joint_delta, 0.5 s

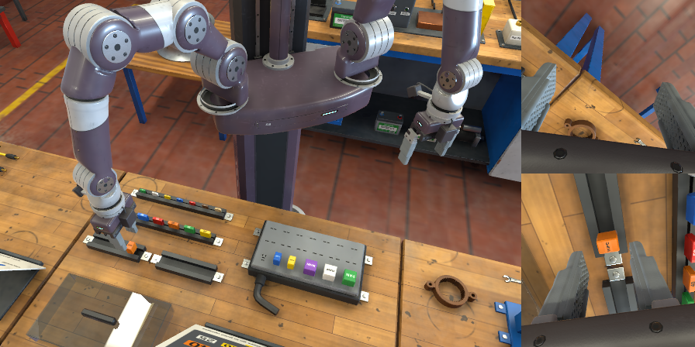R joints 57 37 29 98 0 16 -113, 257 -494 83, 0 0 -100, -83 56 0, 41. L joints 14 4 29 124 0 23 -14, 318 251 216, 0 0 -100, 0 100 0, 94. Torso joints 828. Base. Camera 816 -319 855, -64 20 -74, 29 96 0

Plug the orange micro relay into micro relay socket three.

R499515504491499491502497 L500500500500500500501500 B500500500
